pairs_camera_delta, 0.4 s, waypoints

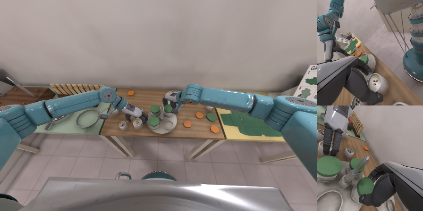R 62 13 627, -2 61 79, -57 -66 49, 50, tips 15 14 124, 21 80 126, 4 79 125. L -122 89 601, 0 60 80, -100 -7 5, 67, tips 15 -5 124, 21 -87 126, 4 -88 125. Base. Head 2 53. Camera 1372, 0 -60 -80

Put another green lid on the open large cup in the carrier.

R: position x=+0 y=+6 z=+8 rotation rx=+0.0 ry=+0.0 rz=+0.0 grip=-15 thumb thumb_x=+4 thumb_y=+44 thumb_z=-14 index index_x=-1 index_y=-30 index_z=-7 middle middle_x=+1 middle_y=-16 middle_z=-4 | L: position x=+0 y=+10 z=+12 rotation rx=+0.1 ry=+0.0 rz=+0.0 grip=+1 thumb thumb_x=+0 thumb_y=+0 thumb_z=+0 index index_x=+0 index_y=+0 index_z=+0 middle middle_x=+0 middle_y=+0 middle_z=+0
